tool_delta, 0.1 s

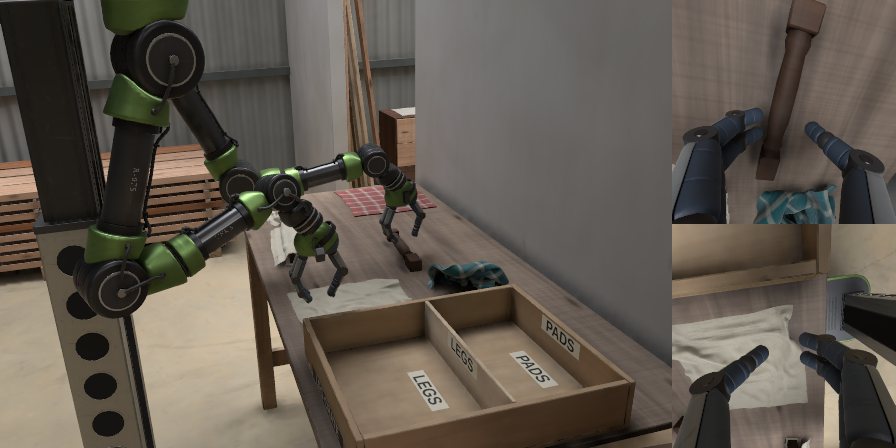R -60 579 1157, 0 100 0, -98 0 -22, 33, tips 0 -26 145, 12 25 147, -12 25 147. L 159 624 1576, 7 100 3, 94 -7 32, 46, tips 0 32 146, 12 -31 147, -12 -31 147. Base. Camera 685, -2 35 94, 100 4 0

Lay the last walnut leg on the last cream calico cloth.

R500500500500500500499t500500500i500500500m500501500 L501498520501500500500t500500500i500500500m500500500 B500500500
